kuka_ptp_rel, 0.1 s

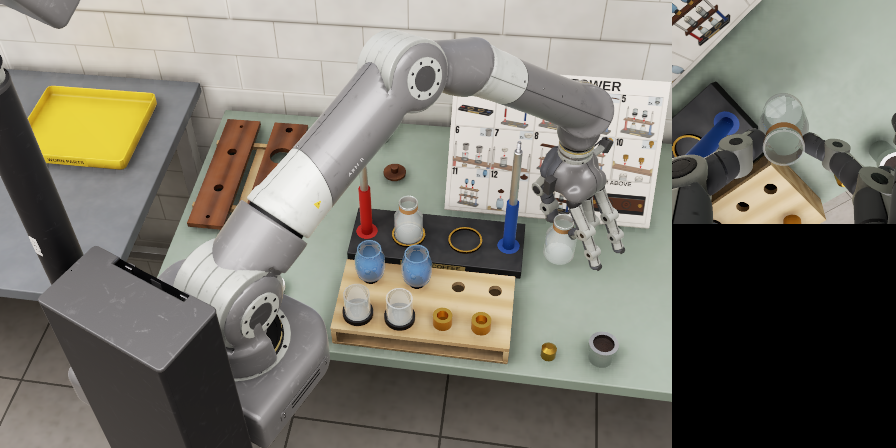R joints 9 60 -20 72 6 60 59, 696 -239 151, 1 0 -100, -33 -94 0, 32, tips 0 -29 175, 30 106 171, 0 26 178, -30 105 171. Torso joints 833. Base. Camera -469 -607 1451, 53 42 -74, 55 -83 -7

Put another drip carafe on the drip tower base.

PTP_REL {A1 -0.25, A2 -3.64, A3 0.32, A4 5.26, A5 0.14, A6 -2.39, A7 -1.20}
GRIP(16.6)
SET_index({index_x 0.0, index_y 1.9, index_z -1.1})
